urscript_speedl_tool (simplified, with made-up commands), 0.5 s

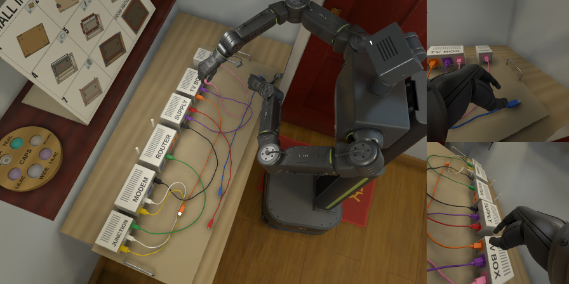R 4 1226 835, -14 98 -10, -83 -17 -52, 4, tips 13 28 105, 13 51 105, 6 37 62, -8 34 55, -18 33 50. L 241 1307 913, 30 70 65, 91 -1 -42, 13, tips 12 -21 104, 13 -58 105, 5 -36 62, -8 -34 56, -18 -33 50. Base. Camera 1397, 3 91 41, 100 -3 0

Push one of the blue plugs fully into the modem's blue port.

right: speedl(in_tool([0.000, 0.000, 0.000, 0.00, 0.00, 0.00]), a=5)
right: rq_move(244)
right: set_thumb([0.000, 0.000, 0.000])
right: set_index([0.000, 0.000, 0.000])
right: set_middle([0.000, 0.000, 0.000])
right: set_ring([0.000, 0.000, 0.000])
right: set_little([0.000, 0.000, 0.000])
left: speedl(in_tool([-0.026, 0.004, 0.116, 0.09, -0.03, -0.06]), a=5)
left: rq_move(213)
left: set_thumb([0.000, 0.000, 0.000])
left: set_index([0.000, 0.000, 0.000])
left: set_middle([0.000, 0.000, 0.000])
left: set_ring([0.000, 0.000, 0.000])
left: set_little([0.000, 0.000, 0.000])
set_base([0.000, 0.000, 0.000])
